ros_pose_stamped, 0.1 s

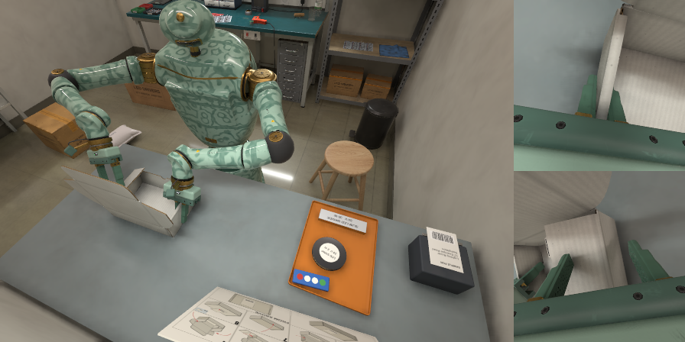R 583 -127 902, 48 31 -82, -1 -93 -35, 76. L 588 118 822, 48 1 -88, -1 -100 -1, 9. Base. Camera 886 516 1534, -61 -24 -75, -34 94 -3
right_pose: {position: {x: 0.5834, y: -0.1270, z: 0.9020}, orientation: {x: -0.953, y: 0.049, z: -0.244, w: 0.174}}
right_gripper: {position: 0.0764}
left_pose: {position: {x: 0.5882, y: 0.1178, z: 0.8218}, orientation: {x: -0.969, y: 0.004, z: -0.248, w: 0.004}}
left_gripper: {position: 0.0091}
base: {forward: 0.0000, left: 0.0000, turn_left: 0.000}

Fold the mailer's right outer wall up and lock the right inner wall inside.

right_pose: {position: {x: 0.5863, y: -0.1258, z: 0.8809}, orientation: {x: -0.955, y: 0.042, z: -0.254, w: 0.146}}
right_gripper: {position: 0.0818}
left_pose: {position: {x: 0.5901, y: 0.1184, z: 0.8142}, orientation: {x: -0.967, y: 0.004, z: -0.256, w: 0.006}}
left_gripper: {position: 0.0048}
